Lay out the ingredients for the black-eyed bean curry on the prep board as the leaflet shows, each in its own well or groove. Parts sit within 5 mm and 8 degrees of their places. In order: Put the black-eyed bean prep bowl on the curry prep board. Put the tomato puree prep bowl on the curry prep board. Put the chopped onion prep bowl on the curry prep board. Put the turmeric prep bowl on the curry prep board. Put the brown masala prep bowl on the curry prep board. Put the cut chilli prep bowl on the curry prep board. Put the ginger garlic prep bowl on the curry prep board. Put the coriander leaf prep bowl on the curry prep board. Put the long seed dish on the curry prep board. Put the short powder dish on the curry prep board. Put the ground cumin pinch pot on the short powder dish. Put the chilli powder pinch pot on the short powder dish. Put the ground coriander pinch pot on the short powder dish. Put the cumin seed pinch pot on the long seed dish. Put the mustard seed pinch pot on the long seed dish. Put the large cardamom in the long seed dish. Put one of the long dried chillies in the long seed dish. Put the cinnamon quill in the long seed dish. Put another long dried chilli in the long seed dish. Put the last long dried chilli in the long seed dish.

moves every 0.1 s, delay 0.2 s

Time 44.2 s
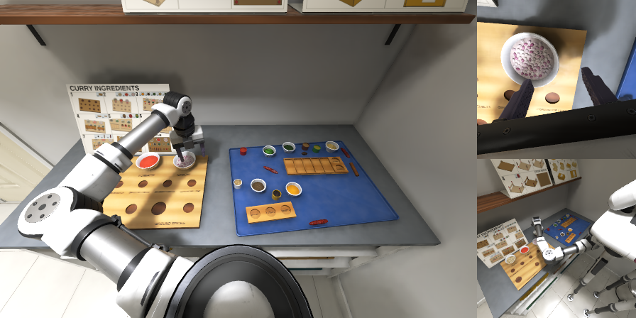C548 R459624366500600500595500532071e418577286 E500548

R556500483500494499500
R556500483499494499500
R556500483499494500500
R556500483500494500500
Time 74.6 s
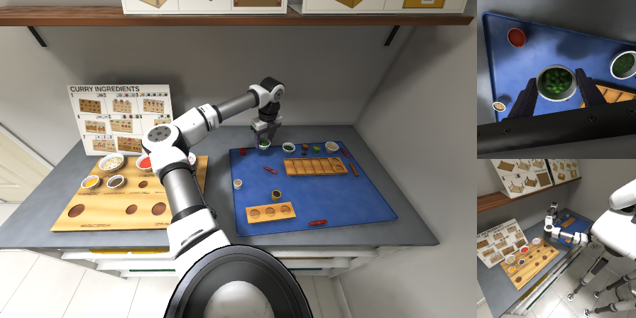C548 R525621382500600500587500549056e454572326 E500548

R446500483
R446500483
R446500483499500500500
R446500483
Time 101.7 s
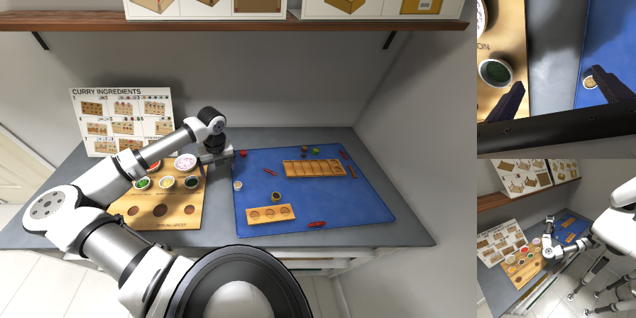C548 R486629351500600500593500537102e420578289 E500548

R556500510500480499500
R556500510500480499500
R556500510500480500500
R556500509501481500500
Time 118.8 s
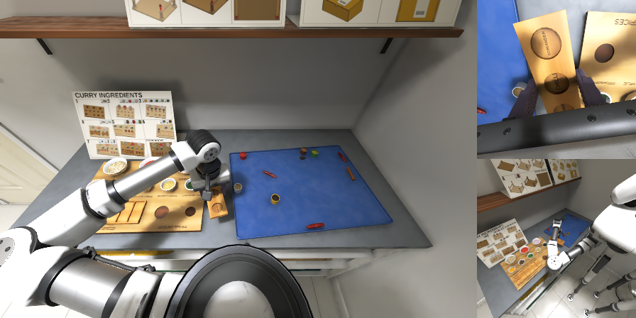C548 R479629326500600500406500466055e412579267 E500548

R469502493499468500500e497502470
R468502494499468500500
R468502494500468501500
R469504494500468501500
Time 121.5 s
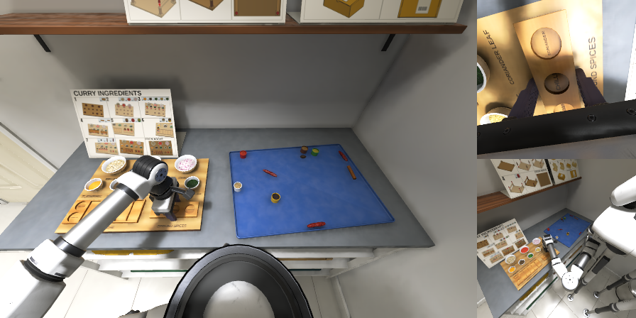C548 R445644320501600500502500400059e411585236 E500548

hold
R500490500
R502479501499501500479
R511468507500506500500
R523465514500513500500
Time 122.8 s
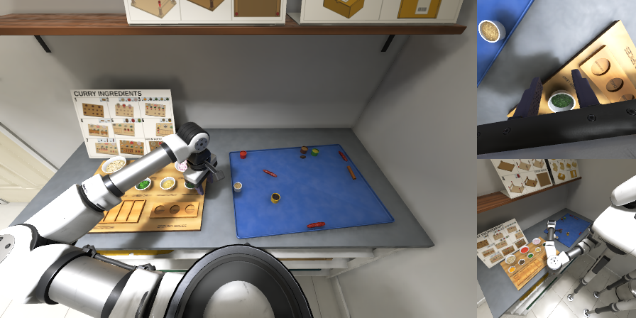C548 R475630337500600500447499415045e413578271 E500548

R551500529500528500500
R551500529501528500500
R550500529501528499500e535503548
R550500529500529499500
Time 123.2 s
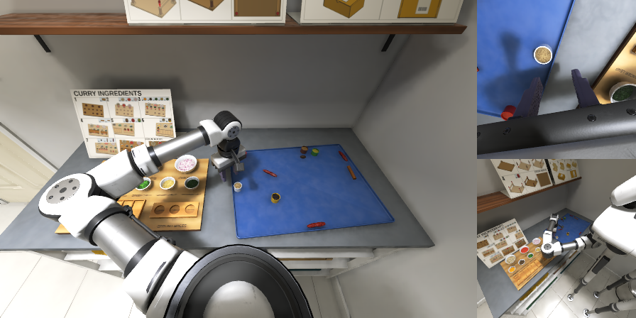C548 R496630349500600499418499443045e423576296 E500548

R550501529500529499500
R550500530501528500500
R550502529501528500500
R550502529500528500500
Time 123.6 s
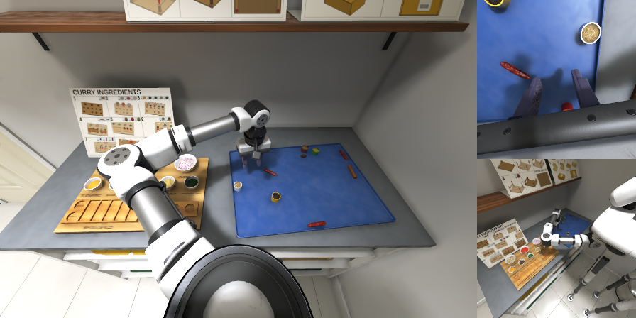C548 R517629361500600499402500482045e439575315 E500548

R550503529500528499500
R550503529501528499500
R550503529501528500500
R550503529501528500500
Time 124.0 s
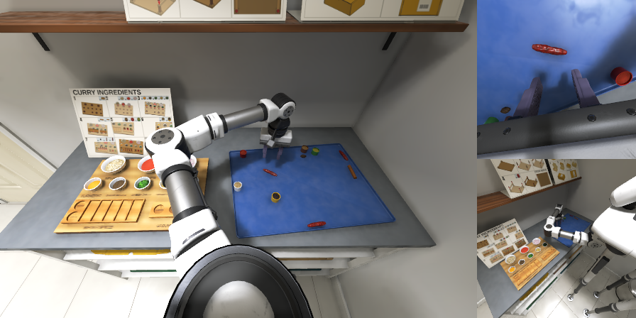C548 R538629373500600499403500522045e459575329 E500548

R549504529500528499500
R548504530500528499500
R547505529501527500500
R544505526501525500500
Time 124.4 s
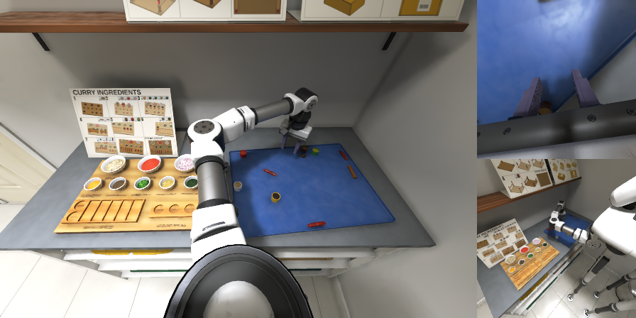C548 R559631384500600499420500559045e482575337 E500548

R534504520501519499500
R522502514501513499500
R510501508501507500500
hold
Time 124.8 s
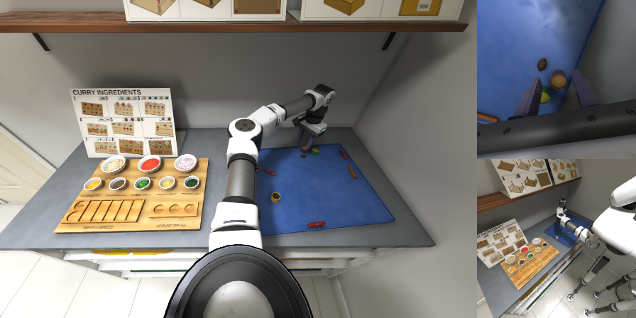C548 R578632395500600499445501583045e507575339 E500548

hold
hold
R500500501
R500501501
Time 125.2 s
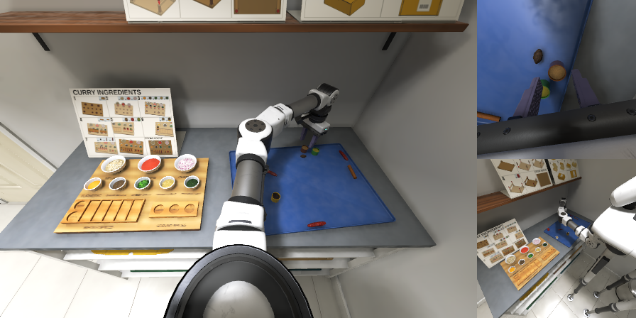C548 R580632397500600500450500587045e511575339 E500548

R501506501
R502513500
R502519500
R502522500
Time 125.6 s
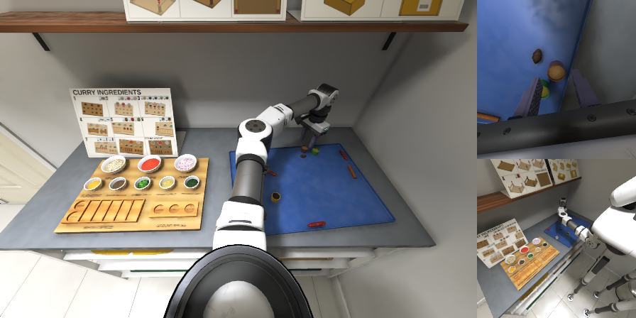C548 R581633397500600500450500587045e511576339 E500548

R501520500
R500515500
R499508500
hold
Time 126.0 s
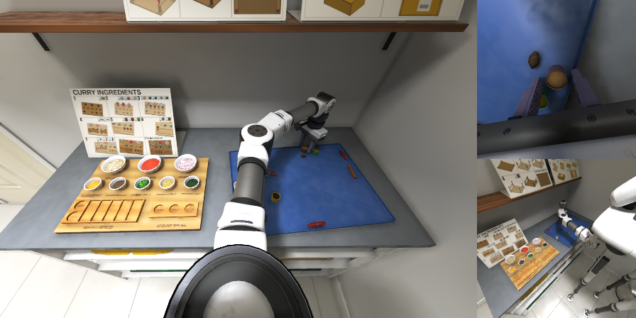C548 R581641397500600500450500587045e513580338 E500548

hold
R500501500500500500482
hold
hold
hold
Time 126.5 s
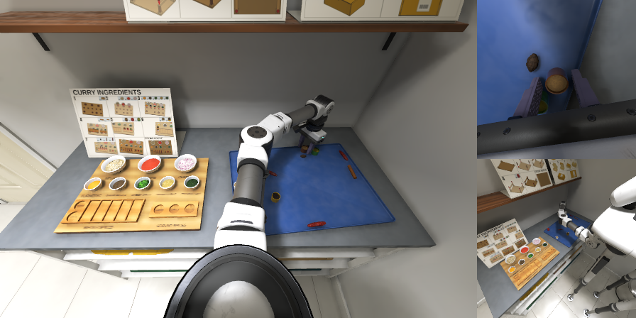C548 R581643397500600500450500587045e512581338 E500548

hold
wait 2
R501501500500500500495
hold
hold
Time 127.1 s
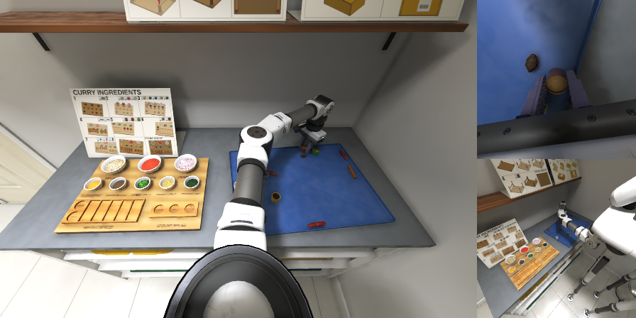C548 R581643397500600500450500587031e512581338 E500548

R500491500
R500479499
R495465498500502499500
R489459494500504499500
R474466487499509500500
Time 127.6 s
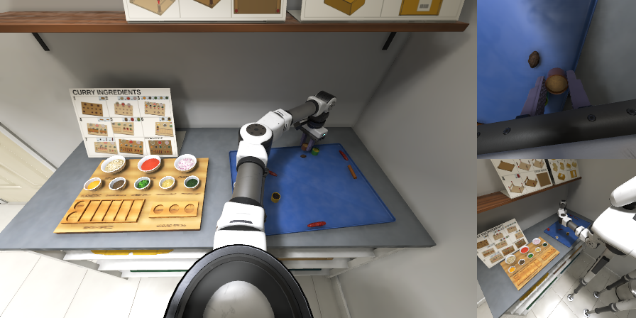C548 R581638397500600501450500587031e512579338 E500548

R461480480499514500500
R452492475499516500500
R451498474499517500500
R451500473499518500500
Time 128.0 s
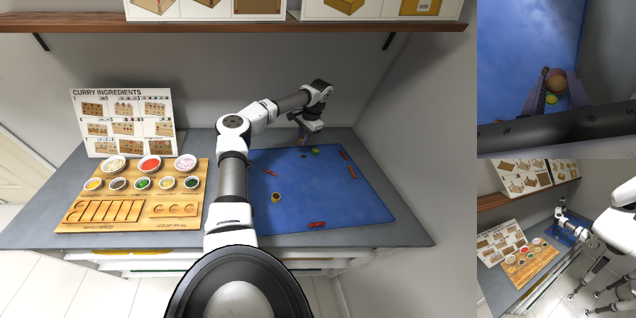C548 R569626391501600501464499593031e497572339 E500548

R451500474499518500500
R450500474499517500500
R450500474499517500500e448505479
R450500473499518500500
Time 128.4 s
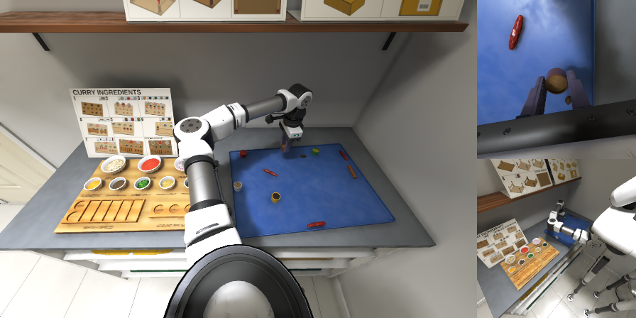C548 R548626380500600501488499599031e472572335 E500548

R450501473499518500500
R450502473499517500500
R450500474499517500500
R450500474499518500500
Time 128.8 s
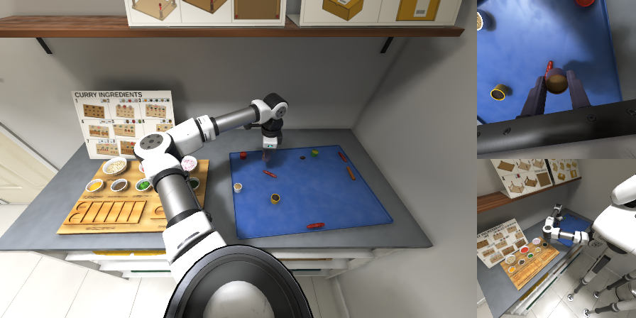C548 R527628369501600500513499599031e451576325 E500548

R450500473500518500500e461505461
R450500473500517500500e463506458
R450500474499517500500e466505455
R450500474499517500500e469503453
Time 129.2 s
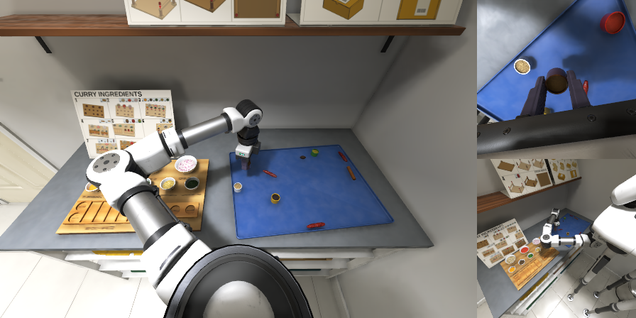C548 R507627358501600501538499593031e433575309 E500548

R450501474500518501500e472503451
R450503473500518501500e475506449
R450501474499517500500
R450501473499517500500
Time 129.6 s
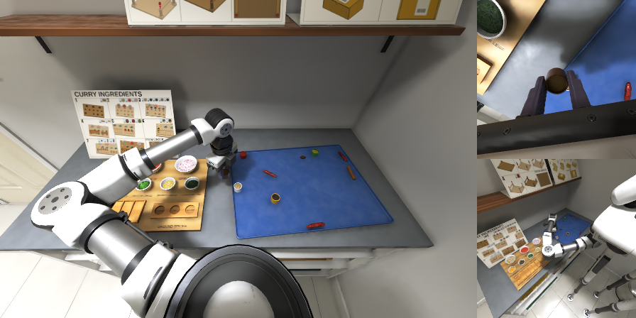C548 R486628347500600501560499580031e420578290 E500548

R450500473500517500500
R451503473500517500500
R451504474499517500500
R451504474499518501500
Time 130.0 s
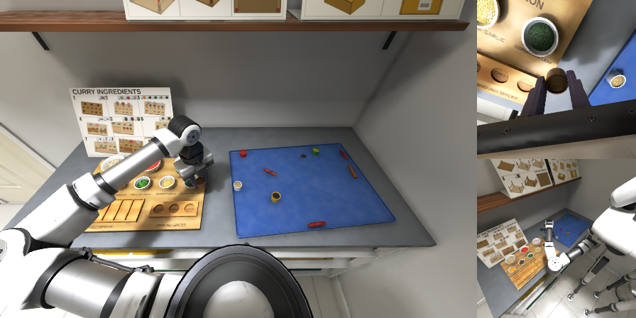C548 R465626336501600501578499563031e412577267 E500548

R451503474500518501500
R452503474500516500500
R456503476500515500500
R466503482500512500500
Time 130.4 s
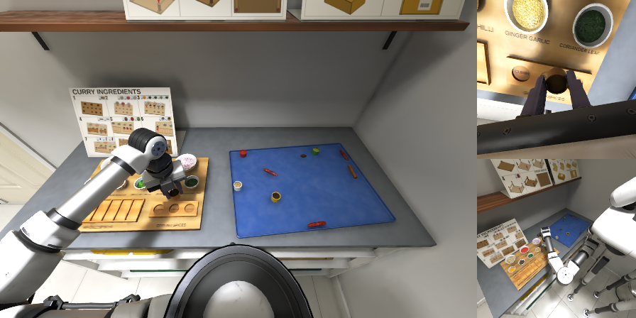C548 R445628326500600500591500542031e410579245 E500548

R478502488500508501500
R489501494499504501500
hold
hold
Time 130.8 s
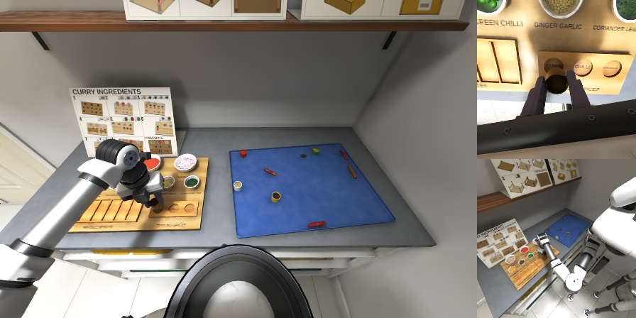C548 R432629319500600500596500528031e412580231 E500548

hold
R500507502501500499500e501509502
R499515504
R499519503
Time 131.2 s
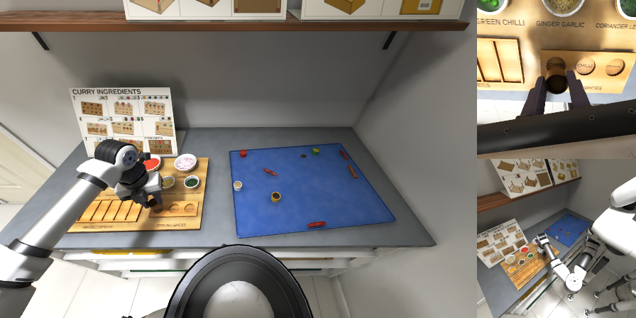C548 R432629319500600500596500527031e412580231 E500548

R500518502
R500514500
R500510500
R500506500
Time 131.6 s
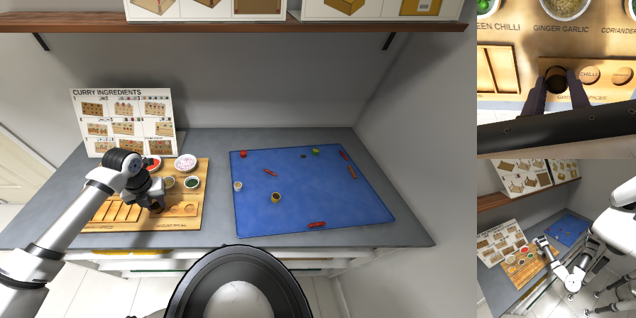C548 R432637320501600500596499527031e412585231 E500548

hold
hold
R500501500500500500512
hold
hold
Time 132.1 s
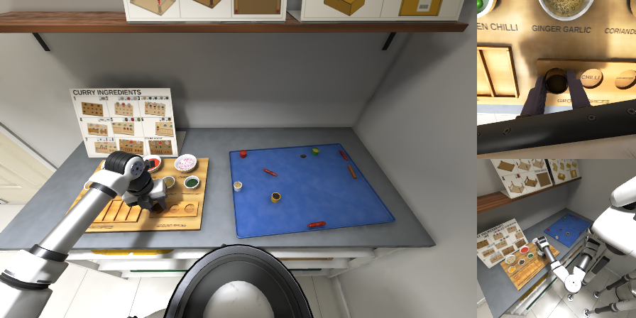C548 R432639320501600500596499527031e412586231 E500548

hold
hold
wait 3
R501490501500500500505
R504481504
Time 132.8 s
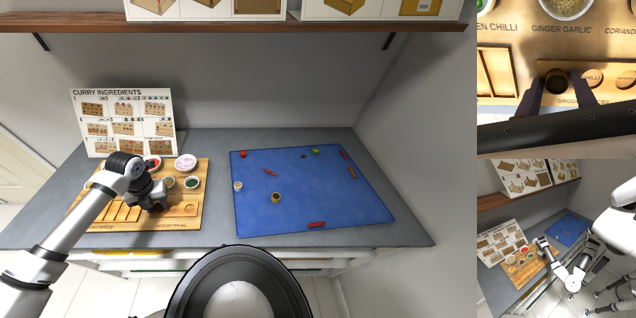C548 R432639320501600500596499527043e412586231 E500548

R513475513500501500500
R523477522
R532485531500502500500
R538495536
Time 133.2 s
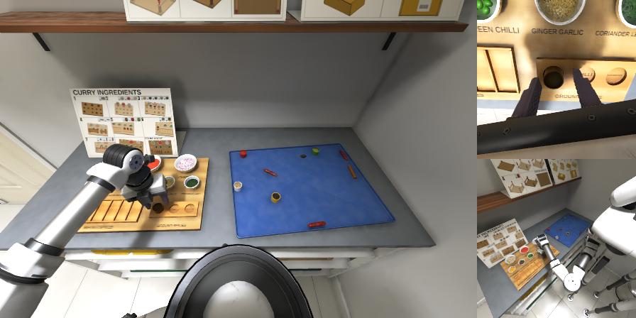C548 R434633322501600501596499527048e411583235 E500548

R540500538500501500500
R540501537500501500500e504501555
R540500537500502500500
R540500538500502500500
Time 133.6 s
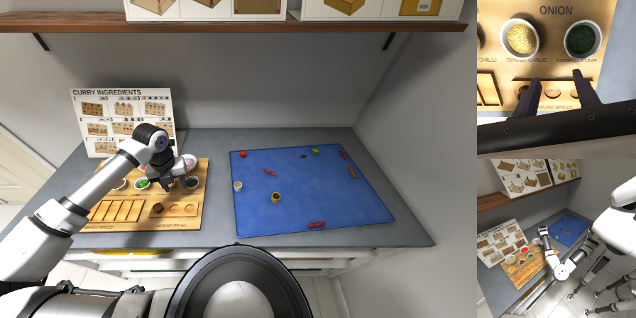C548 R449629336501600500597499525048e410580254 E500548

R540499538
R540501537500501500500
R540501537500502500500
R540502537
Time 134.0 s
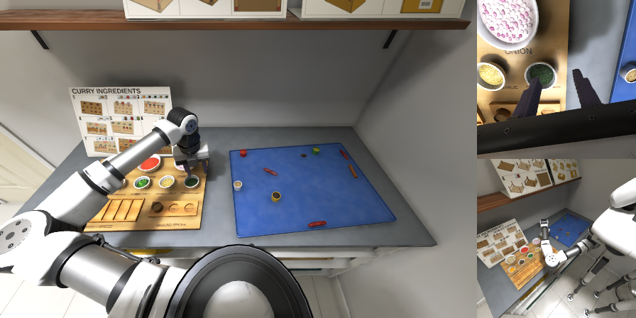C548 R465627351500600500597500523048e414578277 E500548

R540503537501502500500
R539503537
R539503537501502500500
R539504537
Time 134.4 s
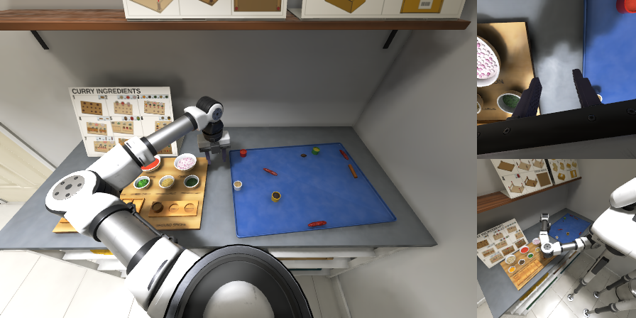C548 R482628367500600499598500520048e424577298 E500548

R538506535500501500500
R534506532500501500500e534504531
R526504525e527504523
R517503517501501500500
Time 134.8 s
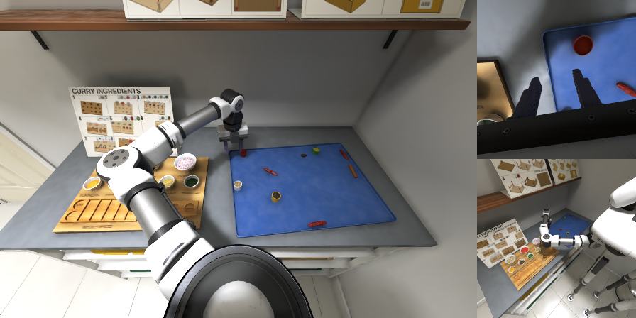C548 R498630382500600499598500519048e438576314 E500548

R508503508
hold
R500500500
hold
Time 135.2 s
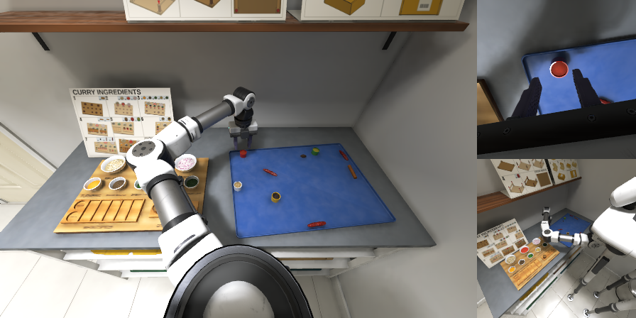C548 R507632389500600499598500517048e447578322 E500548

R500501500
R501506501
R502512501
R503519501
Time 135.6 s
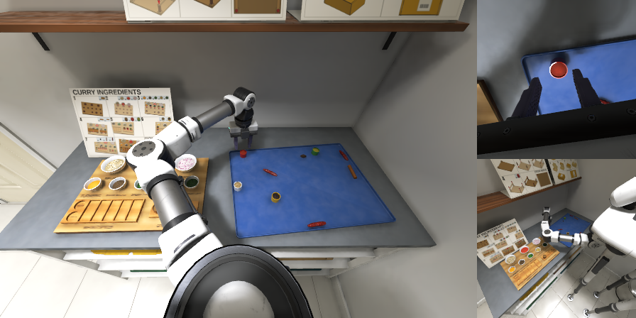C548 R507632390500600500598500517048e447579322 E500548

R502522501
R501520500
R500515500
R500507500
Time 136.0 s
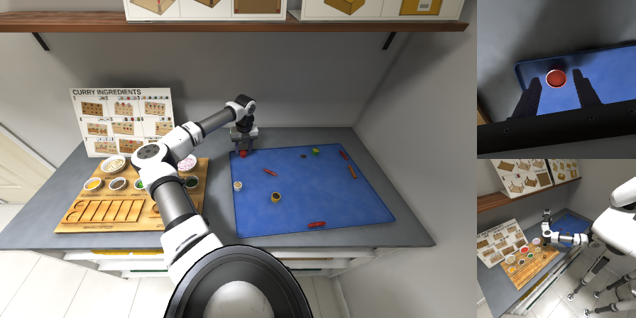C548 R508640390500600500598500517048e448582322 E500548

hold
hold
R500500500500500501480
hold
hold
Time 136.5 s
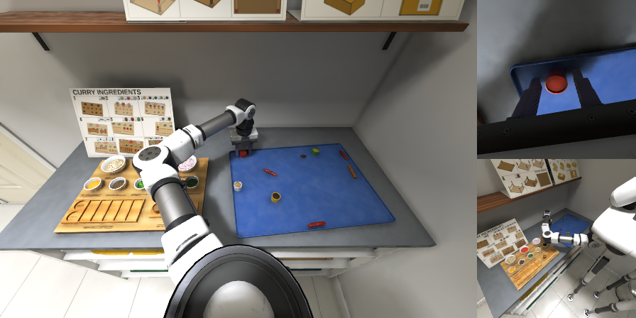C548 R508643390500600500598500517048e448584322 E500548

hold
hold
hold
R500500500500500500495
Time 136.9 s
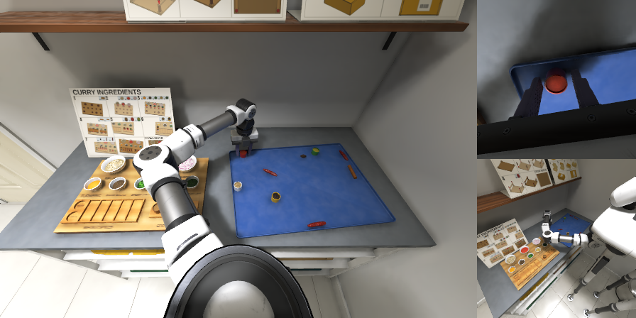C548 R508643390499600500598501517037e448583322 E500548

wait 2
R500491500
R499480500
R497467497
R493460492500499499500
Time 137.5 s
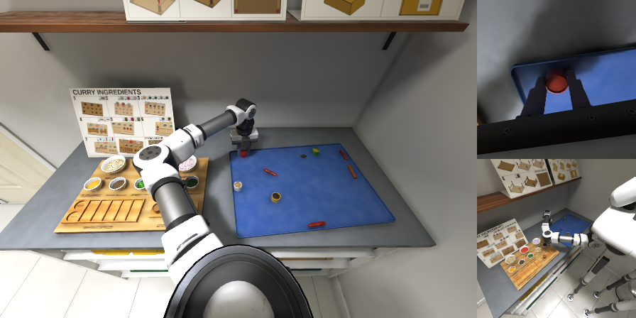C548 R508642390499600500598501517031e448583322 E500548

R482466480500497499500
R472479469500495500500e469495473
R466491462500494500500
R465497460499494500500
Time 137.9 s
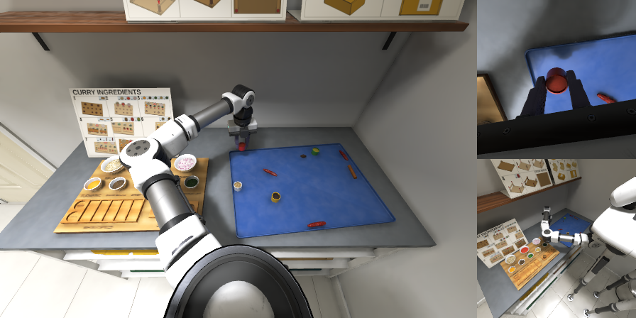C548 R504628386500600500598500519031e443576319 E500548

R464498460499494500500
R464500459499494500500
R464500459499494500500
R464500460499494500500
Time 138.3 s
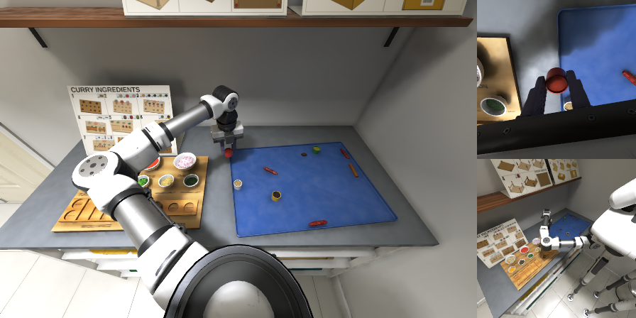C548 R490623370500600500596500527031e428574304 E500548

R464501460499494500500
R463501459500494500500
R463502459500494500500
R464503459499494500500
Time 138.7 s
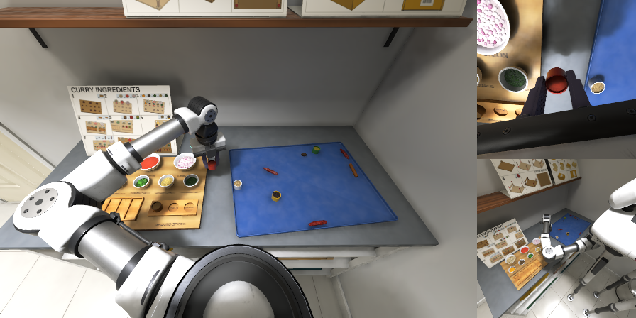C548 R475623353500600500593500536031e417574284 E500548

R465504460499494500500e491509447
R465504460499494500500
R466505462499494500500
R469506465499495500500
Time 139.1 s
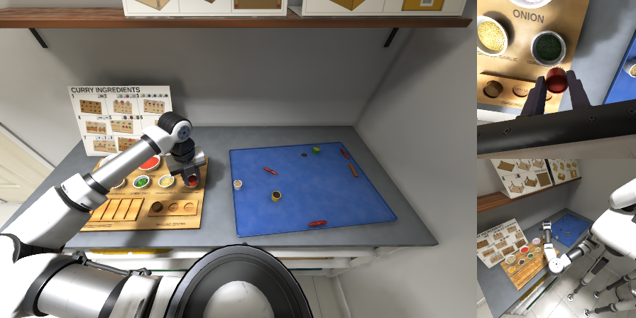C548 R459625336500600500590500544031e411578261 E500548

R476504473500496500500
R484503482500497501500
R492501491
hold
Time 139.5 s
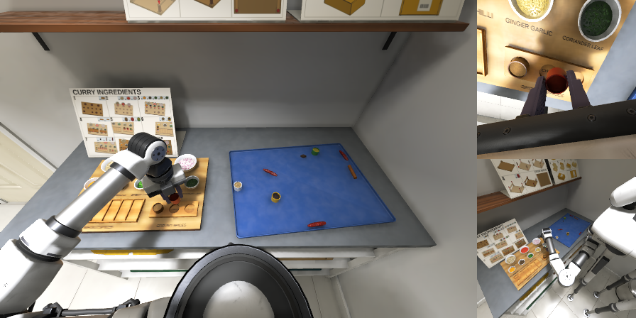C548 R447629322500600500587500550031e411581240 E500548

hold
hold
R500508500500500499500
R500516500
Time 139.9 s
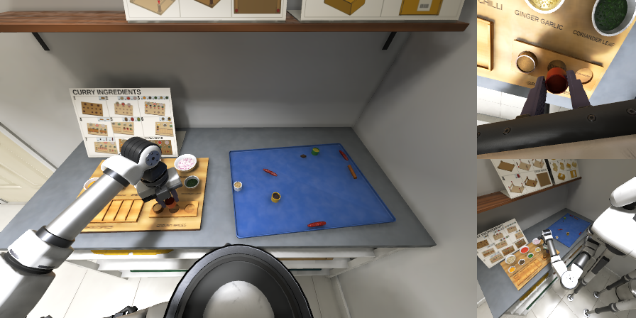C548 R445629320499600499586501551031e411581237 E500548

R500520500
R500518500
R500514500
R500510500
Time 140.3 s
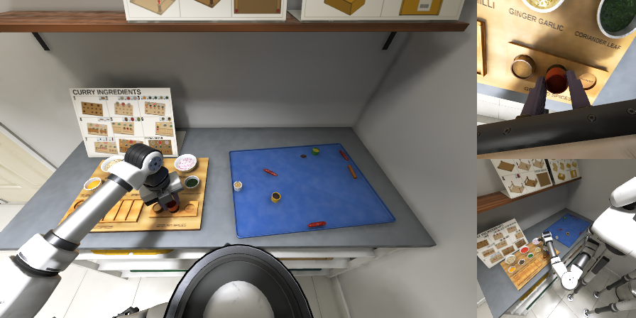C548 R445635320500600499586500551031e411584237 E500548

R500506499
hold
hold
R500501500500500500512
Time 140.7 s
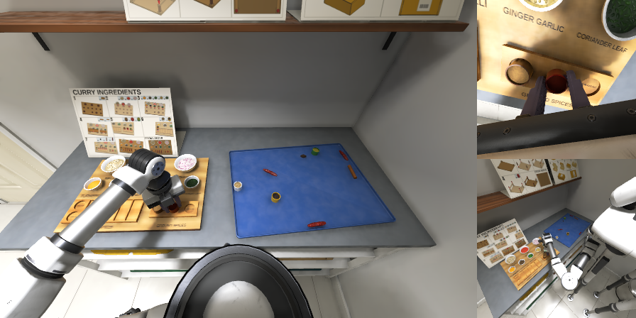C548 R445639320500600500586500551031e411586236 E500548

hold
hold
hold
hold
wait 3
